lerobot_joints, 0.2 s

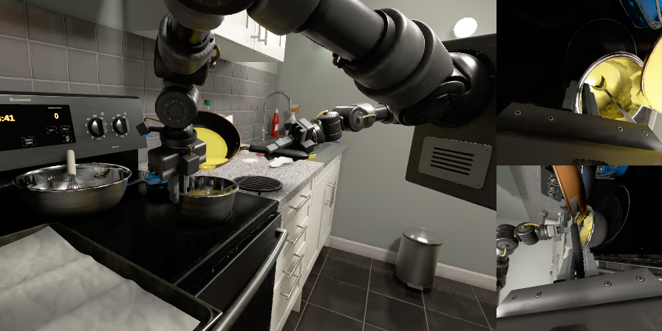R joints 85 -15 -101 82 -9 1 -33, 381 366 156, -16 93 -32, 52 -20 -83, 15. L joints 40 113 -59 119 -48 6 -44, 317 609 77, 33 -5 -94, 49 -85 21, 11. Torso joints 764. Camera -287 688 291, 91 -36 -23, -35 -93 6
{"right_j1.pos": 85.1, "right_j2.pos": -15.1, "right_j3.pos": -100.7, "right_j4.pos": 82.0, "right_j5.pos": -8.9, "right_j6.pos": 1.4, "right_j7.pos": -32.9, "right_grip.pos": 14, "left_j1.pos": 40.4, "left_j2.pos": 112.8, "left_j3.pos": -59.0, "left_j4.pos": 118.7, "left_j5.pos": -48.4, "left_j6.pos": 5.5, "left_j7.pos": -43.7, "left_grip.pos": 10, "t1.pos": 764.4}

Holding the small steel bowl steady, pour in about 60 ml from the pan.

{"right_j1.pos": 85.7, "right_j2.pos": -15.0, "right_j3.pos": -102.0, "right_j4.pos": 83.9, "right_j5.pos": -7.1, "right_j6.pos": -1.9, "right_j7.pos": -37.1, "right_grip.pos": 0, "left_j1.pos": 40.4, "left_j2.pos": 112.9, "left_j3.pos": -59.0, "left_j4.pos": 118.9, "left_j5.pos": -48.4, "left_j6.pos": 5.6, "left_j7.pos": -43.6, "left_grip.pos": 0, "t1.pos": 764.6}
